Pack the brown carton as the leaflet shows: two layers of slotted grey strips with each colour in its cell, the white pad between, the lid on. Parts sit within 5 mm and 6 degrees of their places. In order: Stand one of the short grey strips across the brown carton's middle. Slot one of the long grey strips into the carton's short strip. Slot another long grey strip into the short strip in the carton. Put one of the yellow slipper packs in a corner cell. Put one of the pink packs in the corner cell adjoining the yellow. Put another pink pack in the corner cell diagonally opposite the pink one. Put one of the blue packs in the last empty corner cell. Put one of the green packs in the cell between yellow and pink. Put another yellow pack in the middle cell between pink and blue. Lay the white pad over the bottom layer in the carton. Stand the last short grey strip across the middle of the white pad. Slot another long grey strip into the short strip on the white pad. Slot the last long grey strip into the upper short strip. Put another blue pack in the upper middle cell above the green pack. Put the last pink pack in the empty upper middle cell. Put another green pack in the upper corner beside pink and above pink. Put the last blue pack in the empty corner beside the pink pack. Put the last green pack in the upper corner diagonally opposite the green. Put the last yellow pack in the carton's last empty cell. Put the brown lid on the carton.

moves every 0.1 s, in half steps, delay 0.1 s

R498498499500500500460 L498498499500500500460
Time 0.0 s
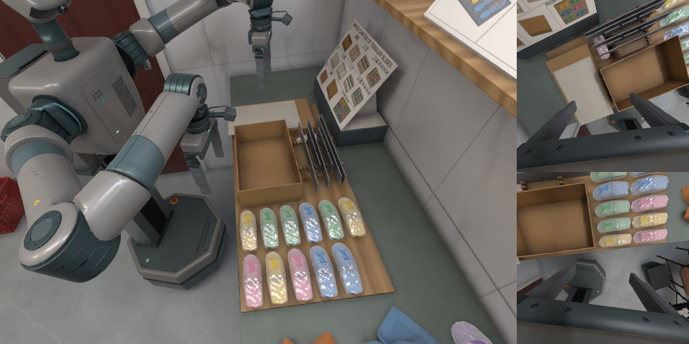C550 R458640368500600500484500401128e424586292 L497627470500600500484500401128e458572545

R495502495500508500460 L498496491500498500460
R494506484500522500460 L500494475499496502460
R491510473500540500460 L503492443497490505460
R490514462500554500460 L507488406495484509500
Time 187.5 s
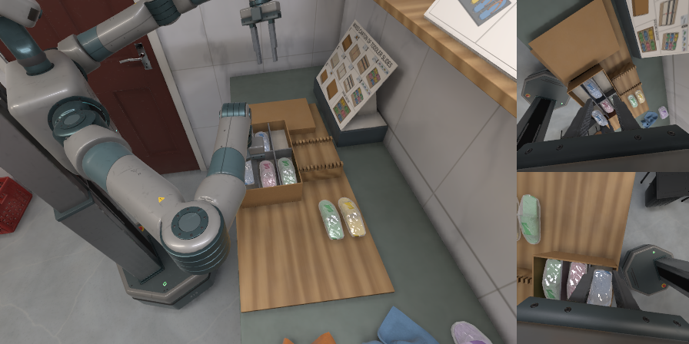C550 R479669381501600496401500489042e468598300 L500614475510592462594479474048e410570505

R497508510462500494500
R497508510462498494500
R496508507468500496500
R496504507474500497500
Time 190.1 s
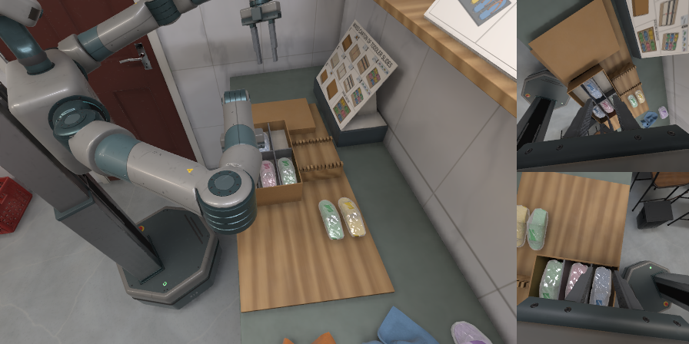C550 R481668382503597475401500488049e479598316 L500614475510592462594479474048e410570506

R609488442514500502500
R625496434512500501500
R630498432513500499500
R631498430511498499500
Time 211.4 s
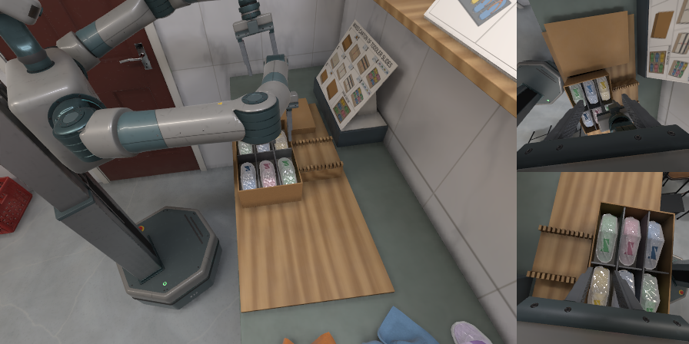C550 R510668427505597475402500483049e492591357 L495623468518596480597485517090e404564514

R498482398523430508500 L460552456512416518500
R498484392520424512500 L458550458509418519500e519478445
R496486391517422513500 L458550458507418521500
R496488400513428514500 L456548455504418522500
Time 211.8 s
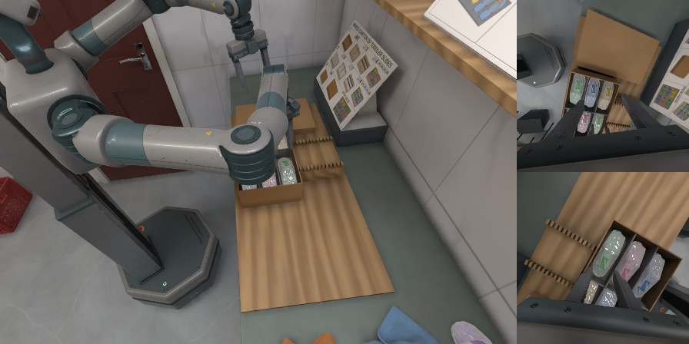C550 R510665410506599492417501444049e486592329 L489632460513599495578492562090e406559505

R494490414511438511500 L458546456503422521500
R494490436508456510500 L466536464502438517500
R495492457504470507500 L475526477499456512500
L483514487498476508500
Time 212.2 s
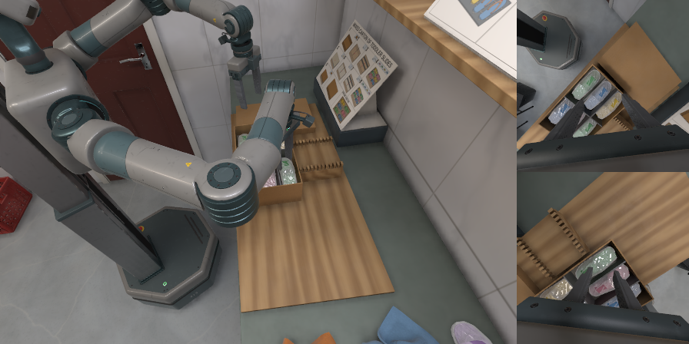C550 R510664395501600500442501418049e479594315 L482640453502600501545498589090e409560498

R496496493
R496498499
hold
hold
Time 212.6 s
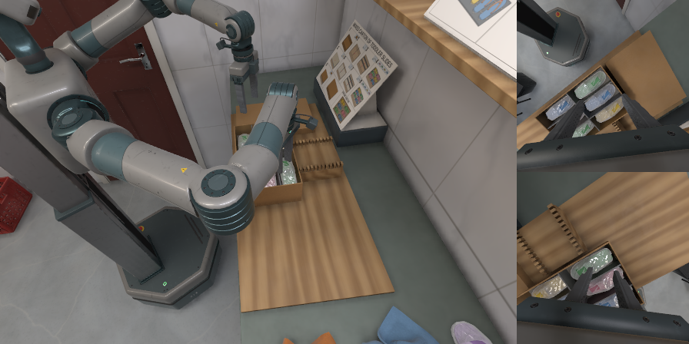C550 R510664393500600500446500416049e478594314 L481641452500600500538500592090e410561497

hold
hold
R498498499
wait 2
B500497504
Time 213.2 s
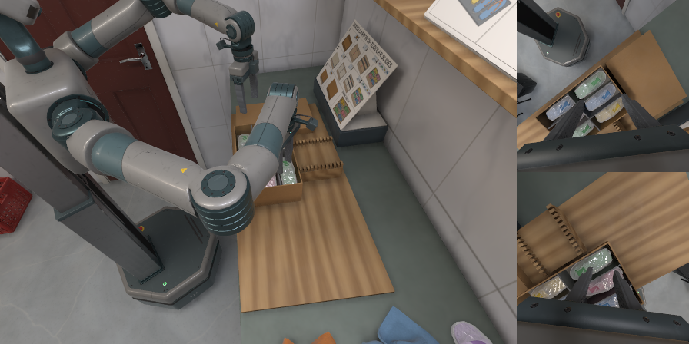C550 R510664393500600500446500416049e478594314 L481641452500600500539500592090e410561497

B500490515
R498498499500498500500 L498498499 B500479530
B500468544
B501459556
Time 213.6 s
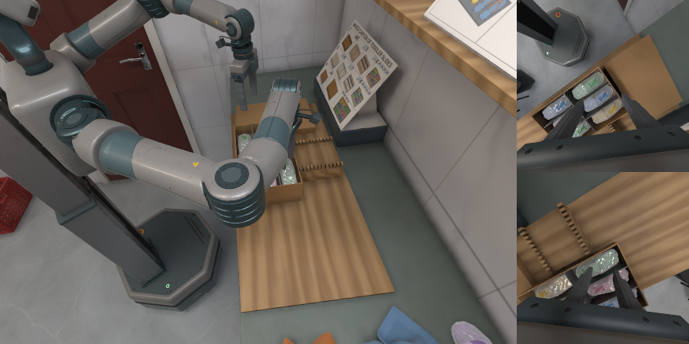C550 R515664401500600500453500412049e490594319 L481641457500600500531500595090e407561496

B502453565
B502450571
B502449572
B502451570
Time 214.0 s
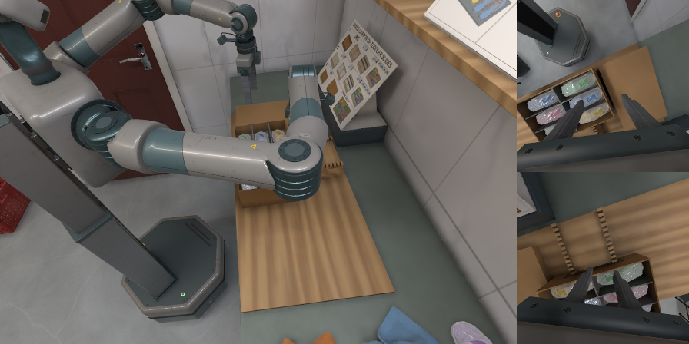C550 R526664421500600500472500404049e518594336 L483641469499600500511500599090e401561493

B502455564
B501461554
B500470542
B500481527
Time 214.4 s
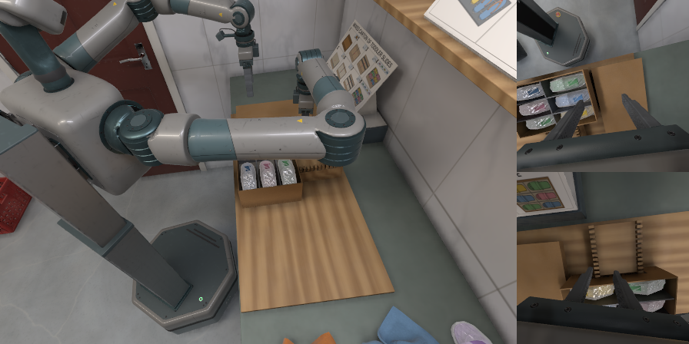C550 R532664439500600500488500401049e538594354 L481641480499600500495500600090e396561490

B500492512
hold
hold
hold
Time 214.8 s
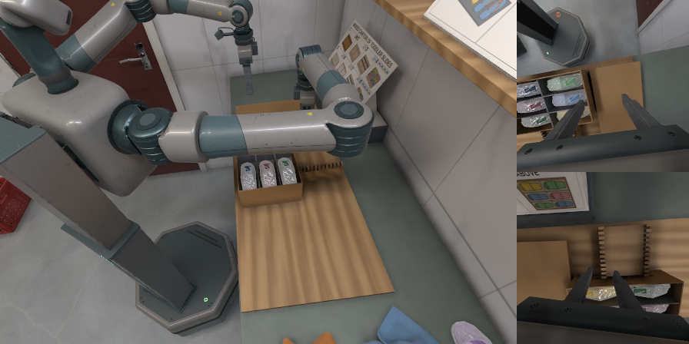C550 R532664442500600500490500400049e540594357 L480641481500600500493500600090e396560490

hold
hold
hold
hold
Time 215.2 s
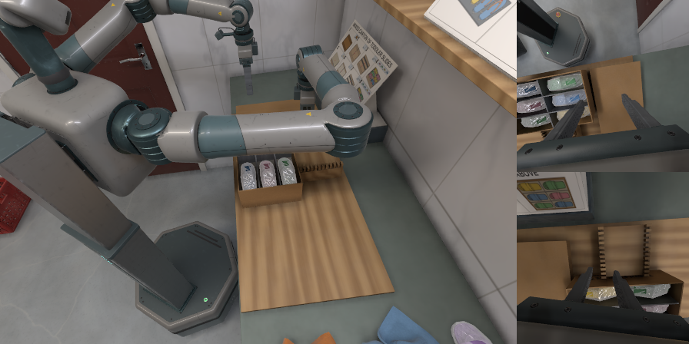C550 R533664441500600500490500400049e540594356 L481641481499600500493500600090e396561489

hold
R502504515500498500540 L487512503
R510512534500498500540 L479532509
R519526569500494500537 L460566518
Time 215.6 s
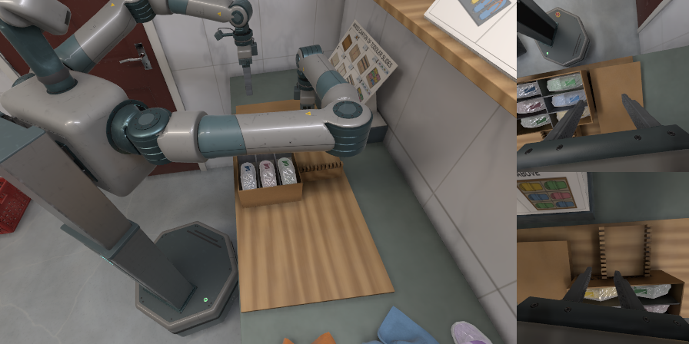C550 R533665444499600500491500400085e540594359 L479643481500600500493500600090e395561491

R527538600500492500500 L444594531
R533546623501490498500 L429616535
R538550635501488498500e483516638 L424624537500498500500
R539552639501488498500 L422628537
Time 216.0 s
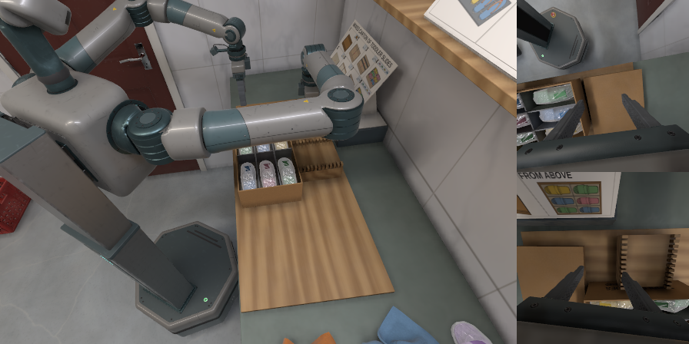C550 R538671460499600500495499400090e540596372 L470659486500600500493500600090e390566497

R541552639501488498500 L424624536
R540554637503488497500 L432612531
R538552635503488497500 L441594526501500498500e471548530
R534546619503490497500 L456566517
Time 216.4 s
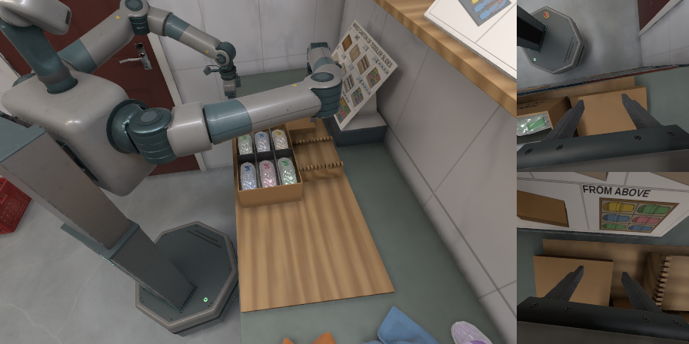C550 R546681485498600499503499400090e534600398 L458681493500600500492500600090e382576506

R529536601503492497500 L470542511
R522524572503494497500 L484520506
R512516547
R506506522501498496500
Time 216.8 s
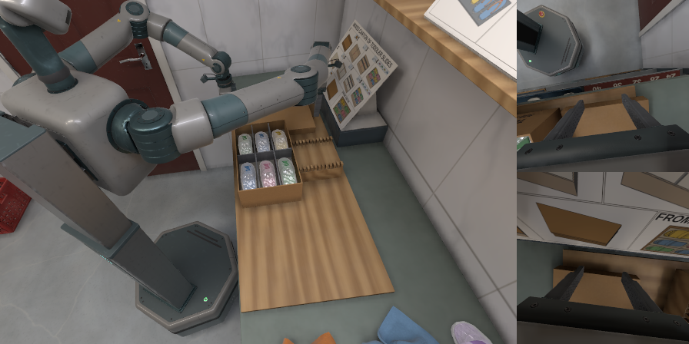C550 R551688502499600500508500400090e521607423 L453689495500600500492500600090e379581509

hold
hold
hold
hold
